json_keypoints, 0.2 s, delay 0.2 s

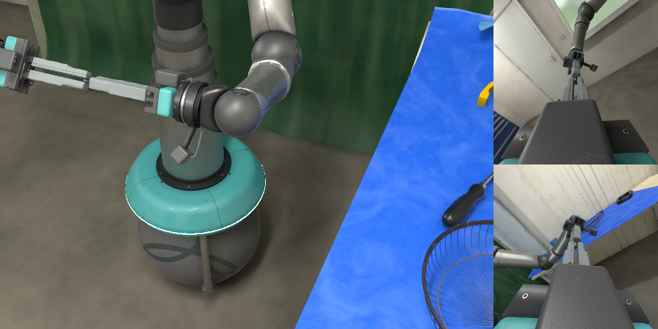R 418 42 209, -1 100 0, 75 0 -66, 6. L 417 77 209, 1 -100 -1, -87 0 -49, 6. Camera 1119 605 823, -68 -28 -68, -36 93 -2
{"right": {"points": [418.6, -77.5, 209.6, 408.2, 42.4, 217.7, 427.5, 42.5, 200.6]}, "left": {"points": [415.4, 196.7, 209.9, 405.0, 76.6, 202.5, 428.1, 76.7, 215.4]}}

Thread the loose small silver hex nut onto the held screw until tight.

{"right": {"points": [419.0, -77.3, 210.3, 416.2, 42.7, 219.5, 420.3, 42.6, 199.9]}, "left": {"points": [415.4, 195.7, 209.5, 412.3, 75.7, 199.6, 420.4, 75.7, 217.9]}}
